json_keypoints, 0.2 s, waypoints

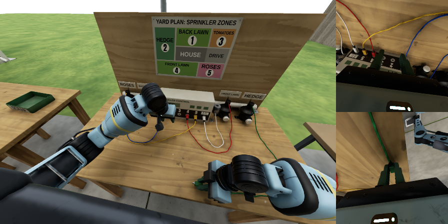R 315 -93 35, 3 40 -92, -100 9 1, 15. L 548 80 128, 36 -17 -92, 12 98 -14, 44. Base. Camera 172 14 544, 71 12 -69, 17 -99 0
{"right": {"points": [311.2, -140.3, 145.3, 331.9, -94.3, 35.1, 297.4, -91.3, 35.3]}, "left": {"points": [504.1, 100.8, 238.0, 551.5, 111.6, 123.7, 544.1, 48.9, 132.5]}, "base": [0.0, 0.0, 0.000]}

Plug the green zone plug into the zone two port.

{"right": {"points": [329.0, -122.7, 167.6, 348.1, -76.7, 57.9, 327.5, -71.6, 58.5]}, "left": {"points": [485.4, 133.8, 246.0, 533.1, 146.5, 132.1, 524.3, 83.9, 139.2]}, "base": [-0.1, 0.0, 0.000]}
